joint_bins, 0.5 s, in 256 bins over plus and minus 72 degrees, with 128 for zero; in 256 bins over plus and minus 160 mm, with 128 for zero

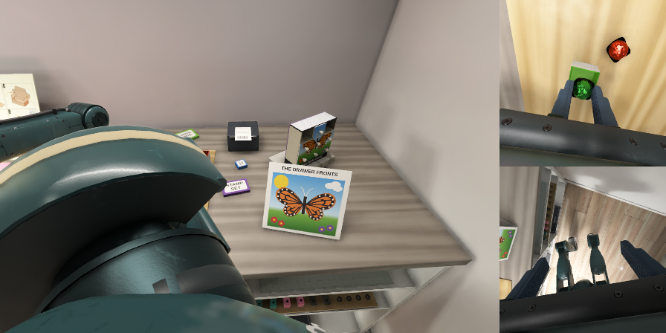R joints 126 31 -97 98 -57 98 -113, 403 -106 351, 0 0 -100, 0 -100 0, 110. L joints 88 146 -101 107 88 -77 103, 18 618 75, 1 0 -100, 61 80 0, 28. Torso joints 369. Base. Head 57 40. Camera 76 71 506, 42 64 -65, 84 -55 0

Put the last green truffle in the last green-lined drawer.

129 128 128 127 129 129 128 255 121 125 124 127 131 137 128 101 124 128 128 128 128 128
